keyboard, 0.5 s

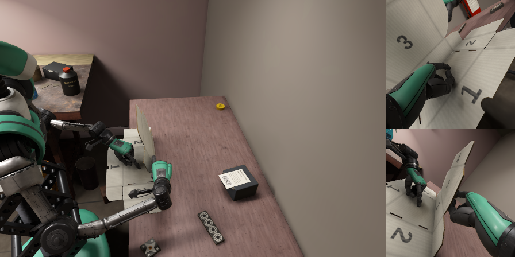R -97 858 766, -8 80 60, -9 -61 79, 0, tips 32 78 95, 29 111 121, 5 40 64, -10 38 58, -22 37 55. L -247 957 891, 29 95 -12, -90 31 31, 0, tips 33 -78 94, 29 -113 120, 5 -40 64, -10 -38 59, -22 -37 55. Base. Camera 1805, 4 63 78, 100 -6 0

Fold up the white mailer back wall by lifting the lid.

R> a39 f14 s16 k19 q1 l3 thumb 0 0 -1
